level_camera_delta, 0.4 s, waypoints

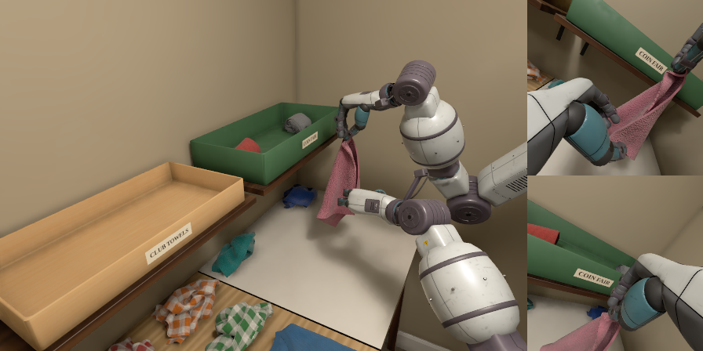R 230 316 972, -20 93 29, -53 -36 77, 0, tips 21 52 151, 30 67 153, 6 69 153. L 268 483 882, 19 40 90, 98 1 -21, 37, tips 21 -29 153, 30 -87 155, 6 -87 154. Base. Camera 1518, -2 41 91, 100 5 0

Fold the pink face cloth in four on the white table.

R500500500t501504499i500498499m500498499 L504519532500500499497t500497499i500502500m500501500 B500500500
